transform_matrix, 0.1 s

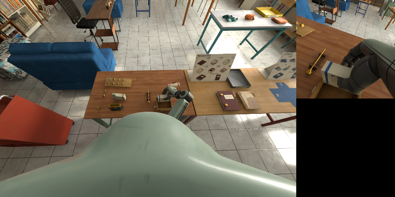R 555 -150 151, -1 37 -93, 100 3 1, 30, tips 19 31 148, 30 80 150, 8 81 150, -14 52 68. Base. Camera 96 2 931, 49 0 -87, 0 -100 0
matrix: -0.034 0.999 -0.005 0.555 0.929 0.033 0.369 -0.150 0.369 0.008 -0.929 0.151; gripper: 0.030; thumb: 0.019 0.031 0.148; index: 0.030 0.080 0.150; middle: 0.008 0.081 0.150; ring: -0.014 0.052 0.068
base: 0.000 0.000 0.000

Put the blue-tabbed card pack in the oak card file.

matrix: -0.033 0.999 -0.004 0.555 0.928 0.032 0.370 -0.147 0.370 0.009 -0.929 0.143; gripper: 0.015; thumb: 0.021 0.056 0.141; index: 0.029 0.067 0.146; middle: 0.007 0.069 0.146; ring: -0.014 0.051 0.068
